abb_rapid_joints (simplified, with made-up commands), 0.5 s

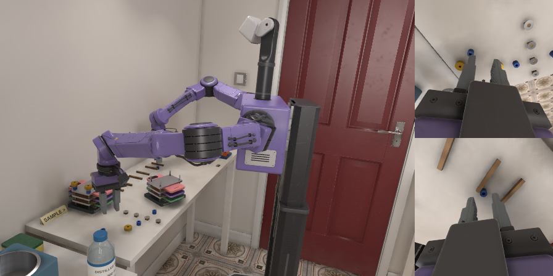R joints 111 36 52 98 -54 -74 43, 515 -173 53, 0 0 -100, 51 -86 0, 29. L joints 106 65 62 96 -57 -91 7, 513 371 75, -1 -1 -100, -75 -67 1, 29. Torso joints 738. Base. Camera 123 1192 566, 11 -96 -27, -99 -13 6
T_ROB_R: MoveAbsJ [111.0,35.7,51.6,97.9,-54.4,-74.2,42.7], v10, fine, tool0;
T_ROB_R: g_MoveTo 29.3;
T_ROB_L: MoveAbsJ [106.5,65.3,61.7,95.7,-57.0,-91.0,6.6], v10, fine, tool0;
T_ROB_L: g_MoveTo 29.3;
Set_torso [738.5];
Set_base [0.0,0.0,0.0];

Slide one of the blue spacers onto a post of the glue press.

T_ROB_R: MoveAbsJ [110.9,35.7,51.6,97.8,-54.4,-74.3,42.7], v10, fine, tool0;
T_ROB_L: MoveAbsJ [103.8,64.1,60.4,89.3,-58.2,-86.9,4.0], v80, fine, tool0;
Set_base [-0.2,0.0,0.0];
